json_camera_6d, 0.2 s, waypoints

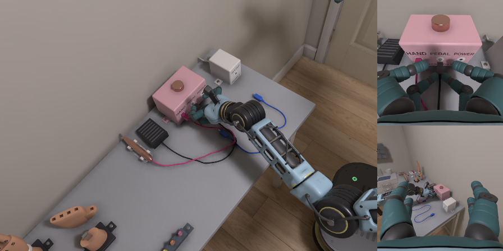R 337 -363 778, -94 33 10, -24 -83 51, 112, tips 19 -66 131, 19 66 131, -19 66 131, -19 -66 131. L 35 -61 1009, -53 -17 83, 65 -71 27, 36, tips 19 26 111, 19 -26 111, -19 -9 128, -19 9 128. Base. Camera 1726, -16 -48 -86
{"right": {"position": [0.337, -0.363, 0.778], "rotation": [-0.250, -0.453, -0.856, -0.242, -0.827, 0.508], "gripper": 0.112, "thumb": [0.019, -0.066, 0.131], "index": [0.019, 0.066, 0.131], "middle": [-0.019, 0.066, 0.131], "ring": [-0.019, -0.066, 0.131]}, "left": {"position": [0.035, -0.061, 1.009], "rotation": [-0.542, -0.688, -0.483, 0.653, -0.706, 0.274], "gripper": 0.036, "thumb": [0.019, 0.026, 0.111], "index": [0.019, -0.026, 0.111], "middle": [-0.019, -0.009, 0.128], "ring": [-0.019, 0.009, 0.128]}, "base": [0.000, 0.000, 0.000]}

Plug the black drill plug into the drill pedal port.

{"right": {"position": [0.337, -0.363, 0.778], "rotation": [-0.251, -0.453, -0.855, -0.242, -0.826, 0.509], "gripper": 0.112, "thumb": [0.019, -0.066, 0.131], "index": [0.019, 0.066, 0.131], "middle": [-0.019, 0.066, 0.131], "ring": [-0.019, -0.066, 0.131]}, "left": {"position": [0.034, -0.062, 1.009], "rotation": [-0.541, -0.688, -0.484, 0.653, -0.706, 0.274], "gripper": 0.036, "thumb": [0.019, 0.026, 0.111], "index": [0.019, -0.026, 0.110], "middle": [-0.019, 0.013, 0.115], "ring": [-0.019, -0.013, 0.115]}, "base": [0.000, 0.000, 0.000]}
